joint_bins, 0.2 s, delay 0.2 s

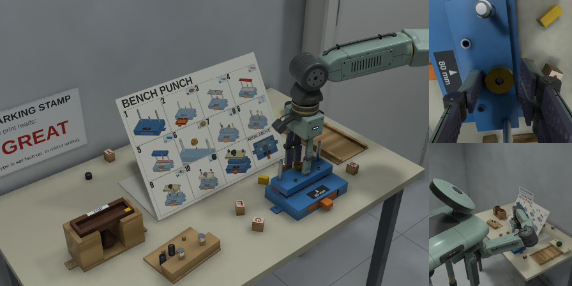R joints 60 112 -85 115 112 -85 168, 657 7 883, 0 0 -100, 92 -39 0, 40. Torso joints 590. Base. Camera 171 993 1657, 50 -66 -55, -80 -60 -1

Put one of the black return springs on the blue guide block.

116 130 137 116 135 120 123 42 128 128 128 128
